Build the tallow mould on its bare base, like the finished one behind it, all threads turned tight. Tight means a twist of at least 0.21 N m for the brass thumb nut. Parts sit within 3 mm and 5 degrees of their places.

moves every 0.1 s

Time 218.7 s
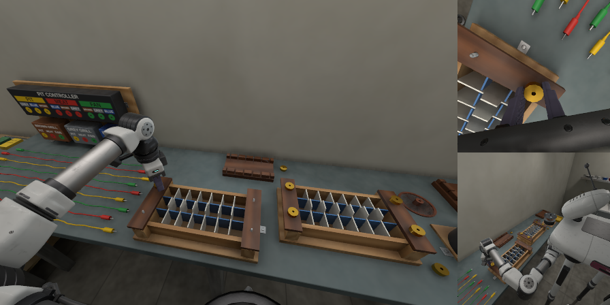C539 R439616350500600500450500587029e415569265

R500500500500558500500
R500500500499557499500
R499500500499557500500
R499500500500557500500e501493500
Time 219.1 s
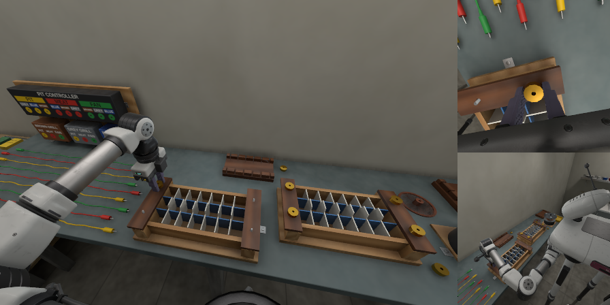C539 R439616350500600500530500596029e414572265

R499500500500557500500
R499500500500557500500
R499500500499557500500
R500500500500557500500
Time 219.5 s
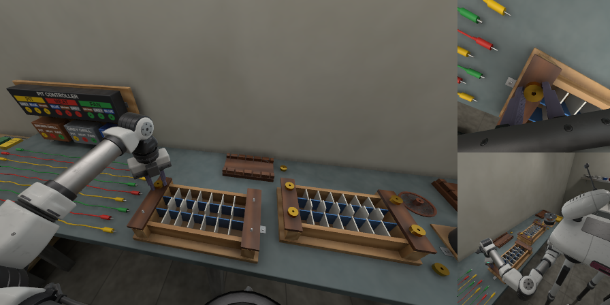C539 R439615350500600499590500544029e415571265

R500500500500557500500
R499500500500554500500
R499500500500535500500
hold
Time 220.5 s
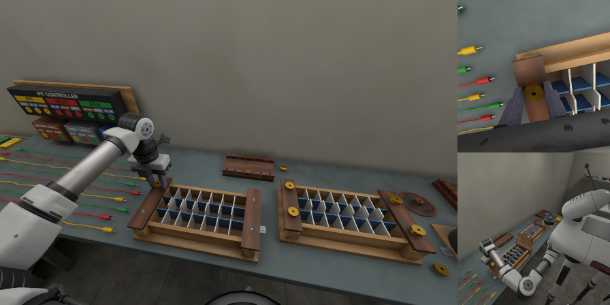C539 R439616350500600500599500484039e414573265

R500500500500496500500
R500500500500477500500
R500500500500456500500
R500500500500445500500
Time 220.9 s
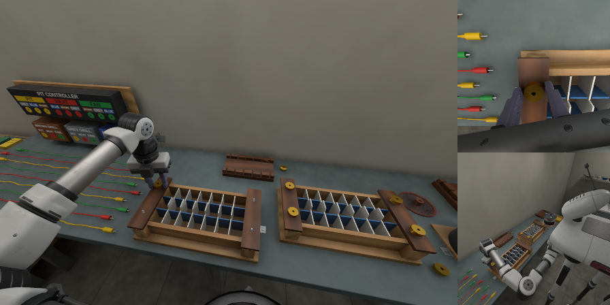C539 R439615350500600500599500515037e414572265

R500500500500443500500
R500500500500443500500
R500500500500443500500
R500500500500443500500
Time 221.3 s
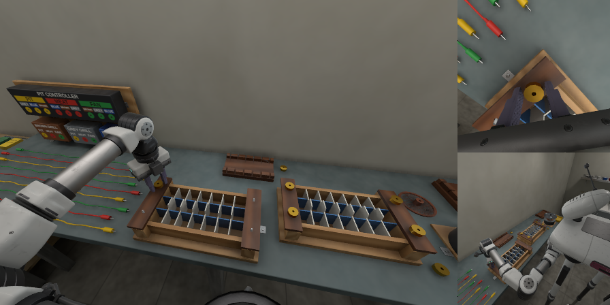C539 R439616350500600500557500582037e415569265

R500500500500443500500
R500500500500443500500
R500500500500442500500
R500500500500442500500
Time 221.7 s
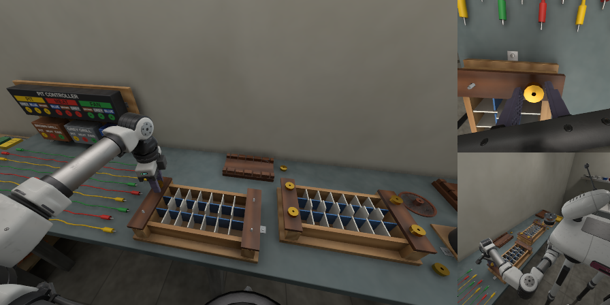C539 R439616350501600499478501598037e415565264

R500500500500443501500
R500500500500443501500
R500499500501443500500
R500500500501443500500
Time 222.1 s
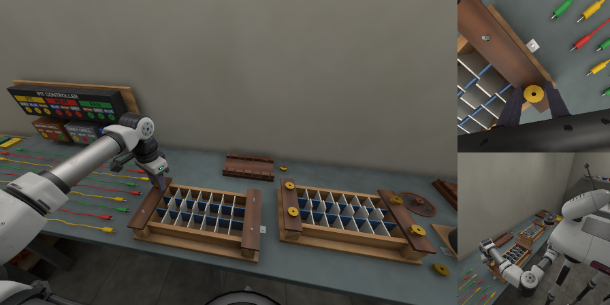C539 R439615350500600500414500551037e416561263

R500500500500443500500
R500500501500442500500
R500500500500442500500
R500500500501443500500e502491498
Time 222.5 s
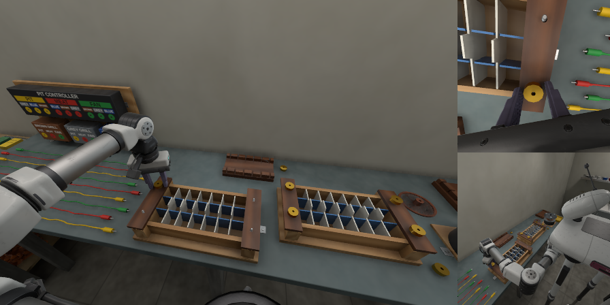C539 R439616350500600499404500471037e417555263

R500500500500443500500
R499500500500443500500
R499500500500443501500
R500499500500443501500e501497500
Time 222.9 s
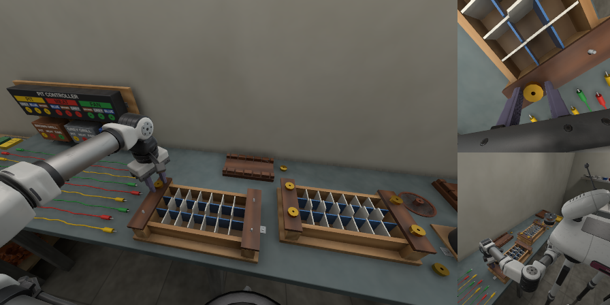C539 R439616350500600500456500410037e419551263

R500500500500442500500e499503500
R500500500501442500500
R500500500500443500500e500500500
R501500499500443500500e499503500
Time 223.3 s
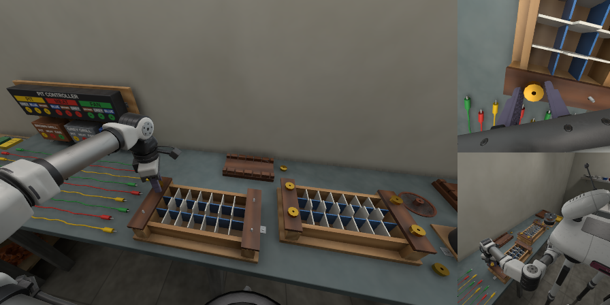C539 R439615350500600500536500407037e419550263

R500501500500446500500
R499500500500465501500
R500499500
hold
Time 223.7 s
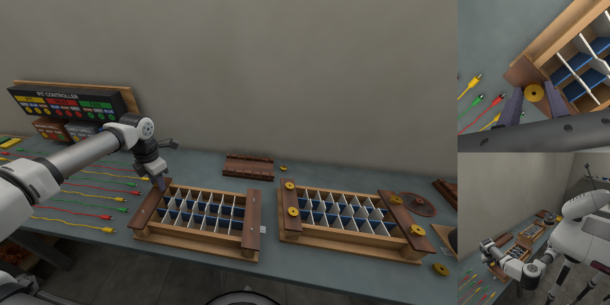C539 R439616350500600499577500437037e419549263

hold
R500500500500500499463
hold
R500500500500500500500
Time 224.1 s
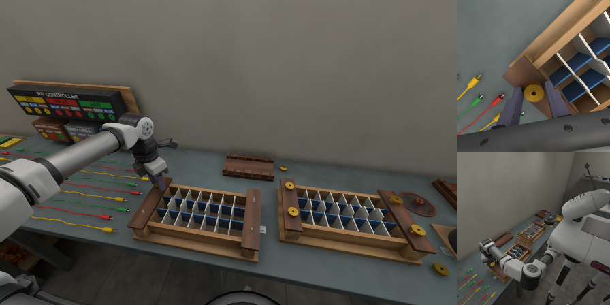C539 R439616350500600499577499437037e419549263

hold
hold
hold
hold
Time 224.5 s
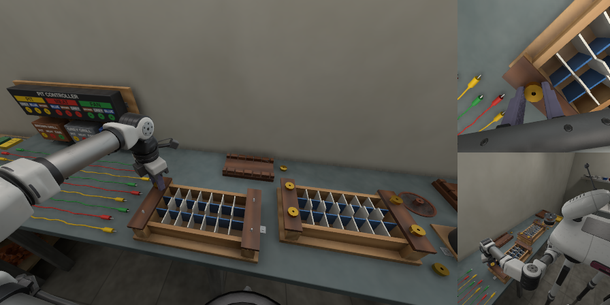C539 R439616350500600499577500437027e419549263

hold
R500500500500504500500
R500500500500523500500
R500500500500544500500
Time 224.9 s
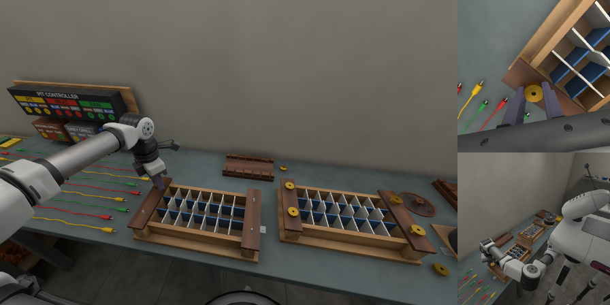C539 R439616350500600500562500421027e419550263

R500500500500555500500
R500500500500557500500e495517501
R500500500499557500500
R500500500499557500500
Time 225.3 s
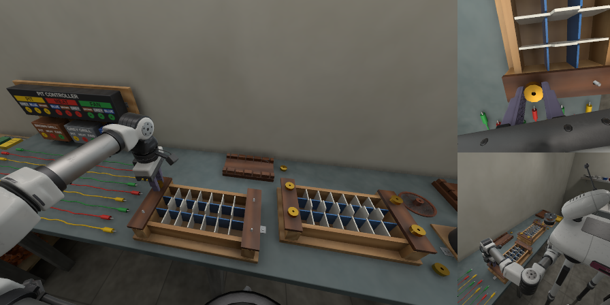C539 R439615350500600500496500400027e417556263

R500500500499557500500
R500500500499558500500
R500500500499558500500
R500500500499557500500
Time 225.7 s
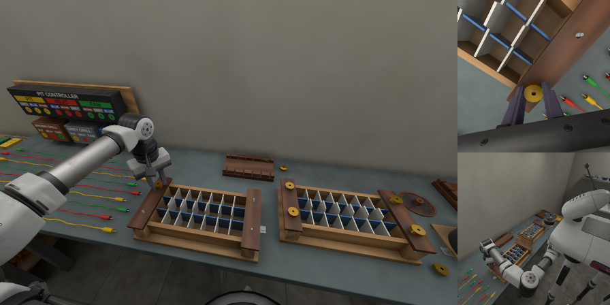C539 R439616350500600500417500444027e416561263

R500500500499557500500
R500500500499557500500
R500500500499558500500
R500500500499558500500
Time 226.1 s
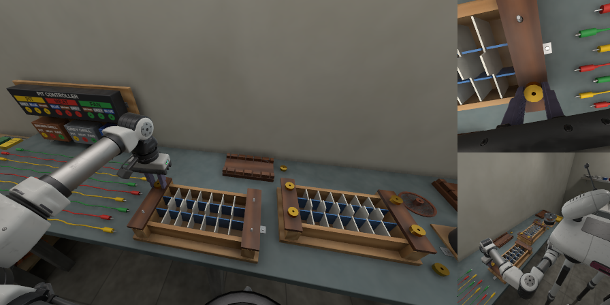C539 R439616350501600500403500522027e415565264

R500500500499557500500
R500500500499557500500
R500500500499558500500
R500500500499558500500
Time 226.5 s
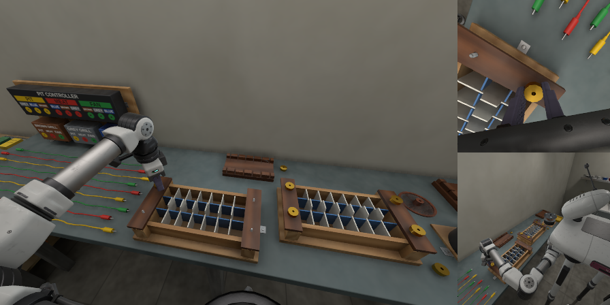C539 R439616350501600500450500587027e415568264

R500500500500557500500
R499500500500557500500
R499500500499558500500
R499500500499558500500
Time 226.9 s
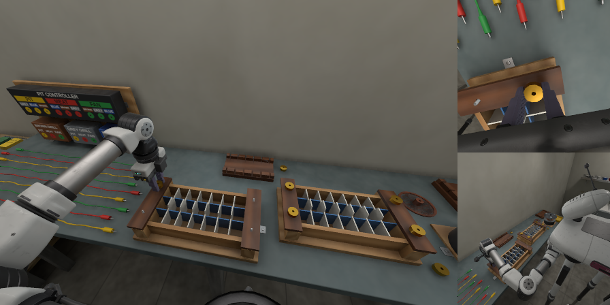C539 R439616350501600500530500595027e414571265

R499500500500557500500e501493501
R499500500500557500500
R499500500500557500500
R499500500500557500500
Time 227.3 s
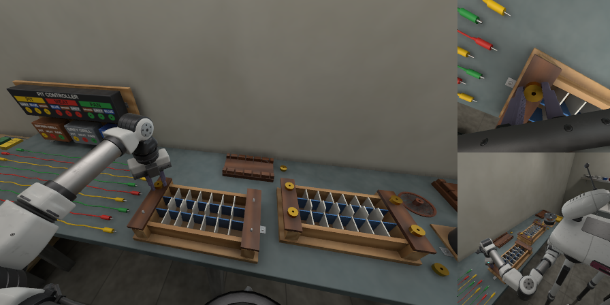C539 R439616350501600500585500553027e414571265

R499500500500557500500
R499500500500554500500
R499500500500535500500
R500500500500514500500
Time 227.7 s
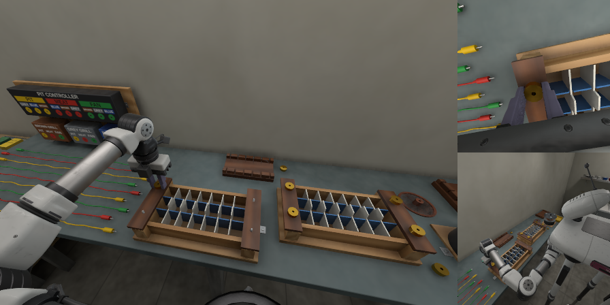C539 R439616350501600500599499484027e414573265

hold
hold
R499500500500500501510
hold
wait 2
